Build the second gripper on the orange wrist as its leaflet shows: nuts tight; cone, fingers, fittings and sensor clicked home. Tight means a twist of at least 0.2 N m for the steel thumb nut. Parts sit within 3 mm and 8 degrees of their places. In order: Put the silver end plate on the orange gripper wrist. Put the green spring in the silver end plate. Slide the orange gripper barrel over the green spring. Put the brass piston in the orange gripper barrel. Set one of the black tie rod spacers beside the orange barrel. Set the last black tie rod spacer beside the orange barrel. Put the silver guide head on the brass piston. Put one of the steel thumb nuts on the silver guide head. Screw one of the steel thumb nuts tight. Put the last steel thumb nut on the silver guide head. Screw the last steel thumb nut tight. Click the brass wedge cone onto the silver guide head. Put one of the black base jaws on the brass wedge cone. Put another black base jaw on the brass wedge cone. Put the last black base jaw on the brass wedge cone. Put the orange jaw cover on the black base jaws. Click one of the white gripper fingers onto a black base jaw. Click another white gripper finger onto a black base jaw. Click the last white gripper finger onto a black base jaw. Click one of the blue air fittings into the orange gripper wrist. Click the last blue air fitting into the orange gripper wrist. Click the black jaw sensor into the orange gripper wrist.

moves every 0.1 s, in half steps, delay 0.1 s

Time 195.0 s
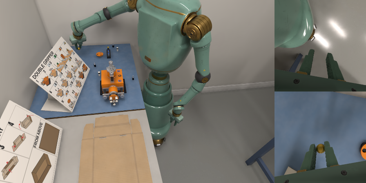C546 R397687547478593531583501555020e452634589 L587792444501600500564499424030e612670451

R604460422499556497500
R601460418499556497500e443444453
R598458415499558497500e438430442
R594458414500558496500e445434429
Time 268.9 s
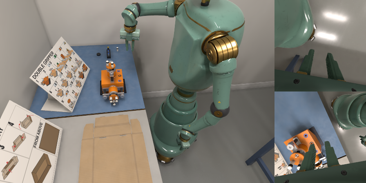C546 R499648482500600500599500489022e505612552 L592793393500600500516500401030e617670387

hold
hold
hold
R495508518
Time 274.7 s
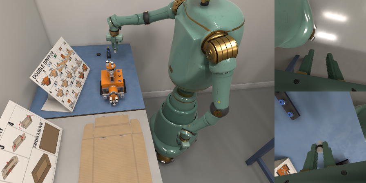C546 R470677525499600500599501487013e527633572 L592792393500600499516499401030e616669387

R504446386
R504448386
R504448388
R503452397e453472427
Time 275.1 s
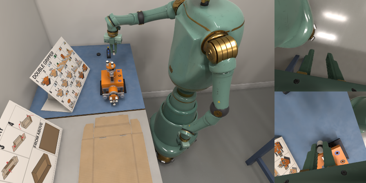C546 R470666501499600500599501488013e515628559 L592792393500600499516499401030e616669387

R503456406e461474429
R504462418e469474435
R502468428e477476442
R504476438
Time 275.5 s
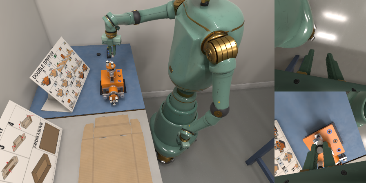C546 R471657481500600500599500488013e506621544 L592792393500600499516499401030e617670387

R503484447
R502496462
R501506478
R501506489
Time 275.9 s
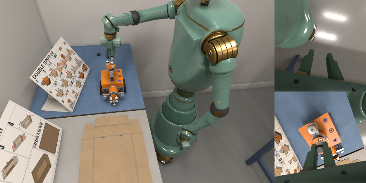C546 R471655471500600500599500488013e503618534 L592792393500600500516500401030e616670387

R500502496
hold
hold
hold
R499502502
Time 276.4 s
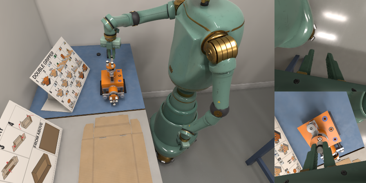C546 R471656470499600499599500488013e503619533 L592792393500600500516499401030e616670387

R499506502499498497500
R500508500
R500508500
R500510500
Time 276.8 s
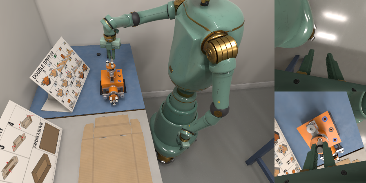C546 R471657470501600499599499489013e503620533 L592792393500600500516499401030e616670387

R500512500
R500512500
R500510500
R500510500
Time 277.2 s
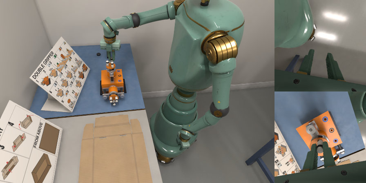C546 R471660470501600499599499489013e504621532 L592792393500600500516499401030e616670387

R502508501
R502506501
hold
hold
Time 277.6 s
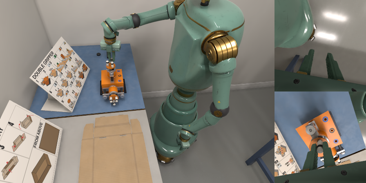C546 R471660470500600499599499489013e504622532 L592792393500600500516499401030e616669387

hold
R500508500
R500512500
R502512501
R502514501
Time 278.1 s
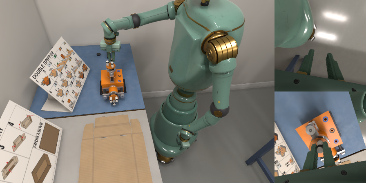C546 R471661470500600499599499489013e504623532 L592792393500600500516499401030e616669387

R502516501
R502518501
R500516500
R502514501
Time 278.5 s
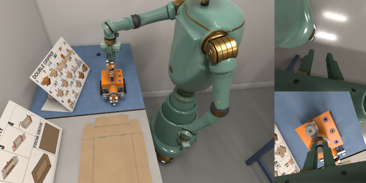C546 R471662470500600499599500489013e505624532 L592792393500600500516500401030e616670387

R502516501
R500518500
R498500499500500500500
R500500500
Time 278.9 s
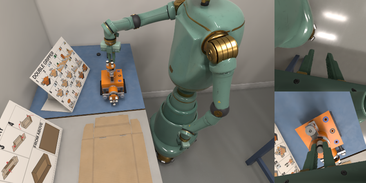C546 R471662470500600499599500489013e505624532 L592792393500600500516499401030e616669387

hold
hold
hold
hold
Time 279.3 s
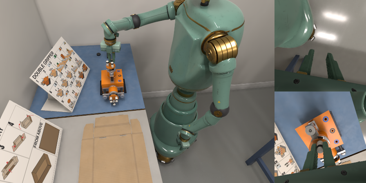C546 R471662470500600499599500489013e505624532 L592792393500600500516499401030e616670387

R502500501501500498510
R502500501501500498508
hold
hold
hold
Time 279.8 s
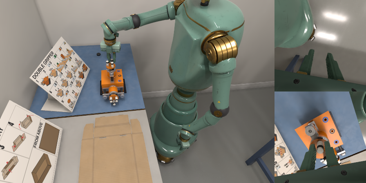C546 R471662470501600499599499489021e504623532 L592792393500600500516499401030e616670387

R500482500
R501462503
R497454519
R492460544
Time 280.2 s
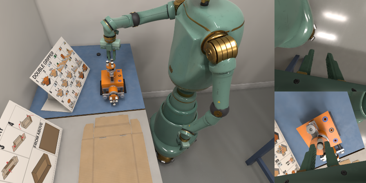C546 R471657471501600499599499489021e503620533 L592792393500600500516499401030e616669387

R485490574500502500500
R479526598500502500504e524528570
R477548610e534544571
R477552615502500501505e538540568
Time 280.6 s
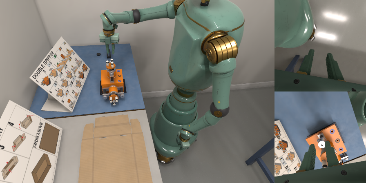C546 R467658488501600499599499488025e505619544 L592792393500600500516499401030e616670387

R477550615e541536563
R476552616500500500503
R475554618501502498500
R476552616
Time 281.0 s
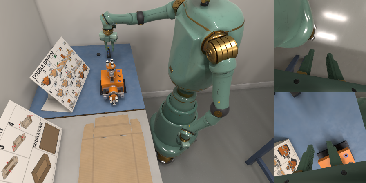C546 R462669513501600499599499488031e514628558 L592792393500600500516499401030e617670387

R477552615
R477552615
R476548608
R479544598502502501500
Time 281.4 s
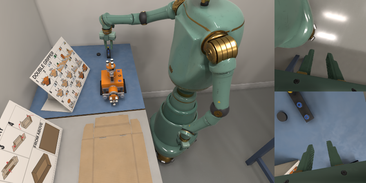C546 R456681538502600499599498488031e521631566 L592792393500600500516499401030e617670387

R481540585
R483536573
R487534559501500503500
R489532549
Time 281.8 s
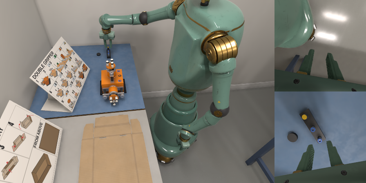C546 R453689556502600500599498487031e523632568 L592792393500600500516499401030e617670387

R492528532
R495524518
R498514508
R499504502
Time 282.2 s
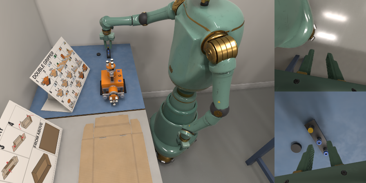C546 R451695563501600500599499487031e523633567 L592792393500600500516499401030e617670387

hold
hold
hold
R496520498
R496538498
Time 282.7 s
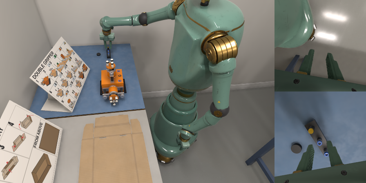C546 R451696563501600500599499487031e523633567 L592792393500600500516499401030e616670387

R496538498501500503500
R498526499
R502516501
R502508501500500500500
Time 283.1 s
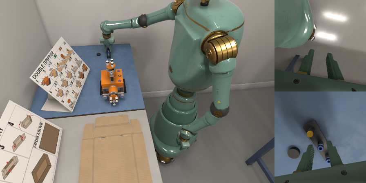C546 R451703563500600500599500487031e522635564 L592792393500600500516499401030e616670387

R500502500
hold
hold
R500498500500500500469
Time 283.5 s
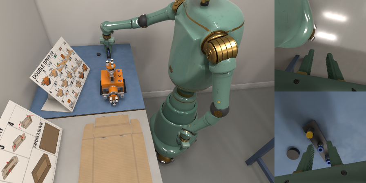C546 R451704563500600500599500487031e522635563 L592792393500600500516499401030e616670387

hold
hold
hold
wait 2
R502478501
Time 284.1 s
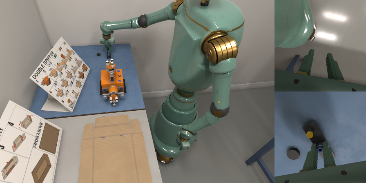C546 R451704563500600500599500487013e522635563 L592792393500600500516499401030e616670387

R504456497
R513442484500498500500
R525440466500494500500
R544450440500492500500
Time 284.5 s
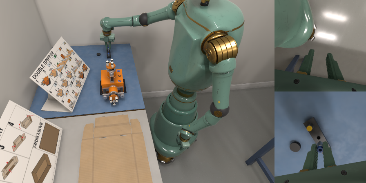C546 R452694560499600501599501488013e524634567 L592792393500600499516499401030e616670387

R560466414499490497500
R570478399499486497500
R572480396499484497500
R574482397497484496500e507510499
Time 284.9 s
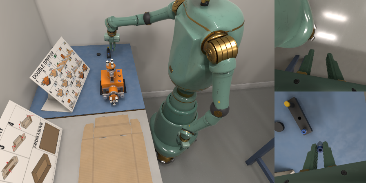C546 R465687542498600501600502497013e530634574 L592792393500600500516499401030e616670387

R574480397497484496500e500510491
R572480396499482497500
R573480394499480497500
R571480393499482497500
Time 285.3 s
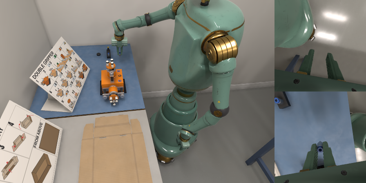C546 R481683520499600501600501510013e530636573 L592792393500600500516499401030e616669387

R567480393499482497500
R556480387498482499500e457510436
R542480380500482500500e451508419
R519478376500482500500e444500402
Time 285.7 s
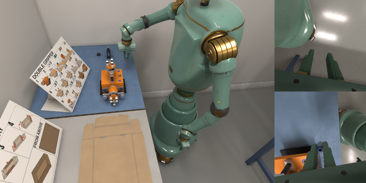C546 R494678496499600500597500523013e523637563 L592792393500600499516499401030e616670387

R497478380498484499500e449494393
R475484391498486499500e461494395
R464486403500488500500e472494401
R461494417499490502500
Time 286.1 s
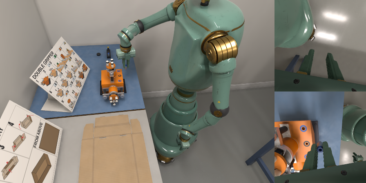C546 R491675471500600501594499534013e512636541 L592792393500600500516499401030e616669387

R464504428497492501500
R470516445497494501500
R478524461499496502500
R487528477
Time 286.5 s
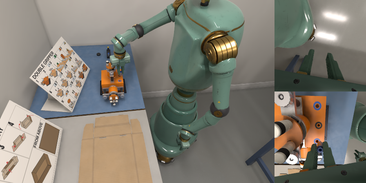C546 R484676457501600501592499539013e510636524 L592792393500600500516499401030e617670387

R494526490
R498516499
R500506500
hold
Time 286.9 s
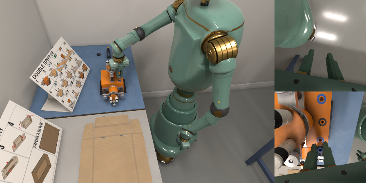C546 R483681455500600500592500540013e512639520 L592792393500600500516499401030e617670387

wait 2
R501502503
R501506503498500499500
R500508500
R500510500
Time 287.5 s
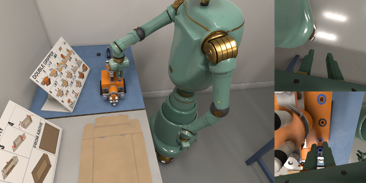C546 R483681455500600500592500540013e512640520 L592792393500600500516499401030e617670387

R500510500
R500510500
R502510501
R502512501e509512496
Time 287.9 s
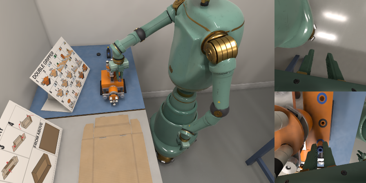C546 R483684455500600500592500540013e513641520 L592792393500600500516499401030e617670387

R500514500
R500508500
hold
hold
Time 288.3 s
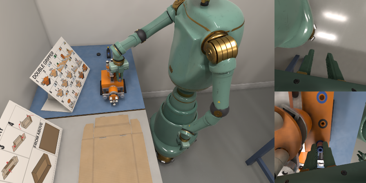C546 R483686455500600499592500540013e515642519 L592792393500600500516499401030e616669387

hold
R500508500
R500510500
R500514500
R500518500
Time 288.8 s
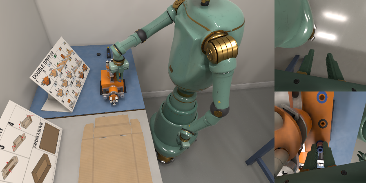C546 R483686455500600500592500540013e515642519 L592792393500600499516499401030e616669387

R502520501
R502522501500500500500
R502524501
R499522502
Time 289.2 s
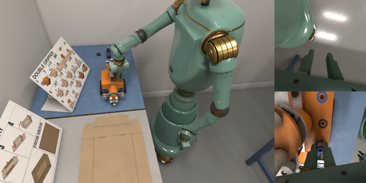C546 R483686455500600499592501540014e515643519 L592792393500600499516499401030e616670387

R499522502
R499522502
R498500499
hold
